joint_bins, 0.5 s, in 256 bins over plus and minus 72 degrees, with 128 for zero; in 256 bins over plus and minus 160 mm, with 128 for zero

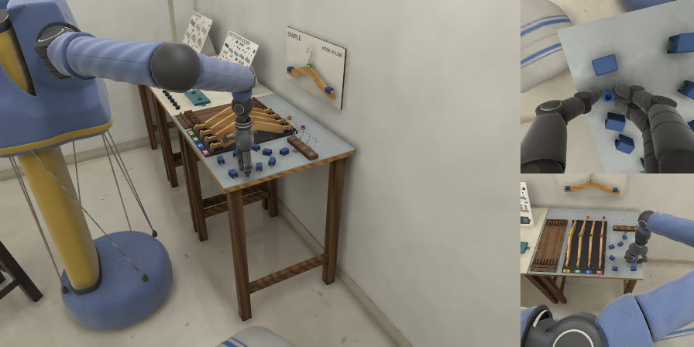R joints 107 65 -127 118 -68 -4 63, 597 -449 842, 0 0 -100, 23 97 0, 25, tips 0 -24 176, 15 23 178, -15 24 178. Torso joints 708. Base. Camera 152 -1672 1651, 32 78 -54, 91 -40 -4

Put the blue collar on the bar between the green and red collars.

128 128 128 128 128 128 128 14 128 134 128 128 122 128 128 122 128 128 128 128 128
